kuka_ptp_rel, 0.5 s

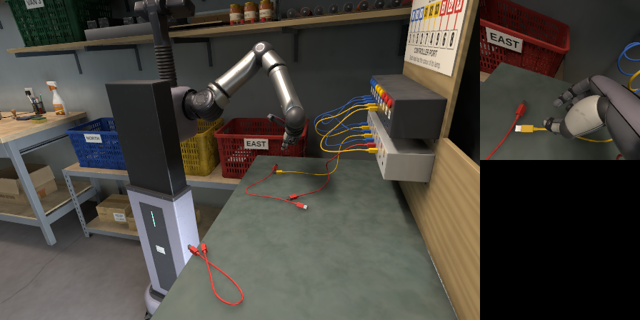R joints 138 31 -82 118 76 -88 -124, 202 -420 132, 6 46 -89, 99 -12 0, 11, tips 12 23 104, 13 55 105, 5 37 63, -9 34 55. Torso joints 744. Base. Camera -776 -795 521, 79 48 -39, 49 -87 -7

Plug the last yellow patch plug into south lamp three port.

PTP_REL {A1 -3.59, A2 1.62, A3 8.13, A4 -3.50, A5 -4.68, A6 5.92, A7 -19.78}
GRIP(10.6)
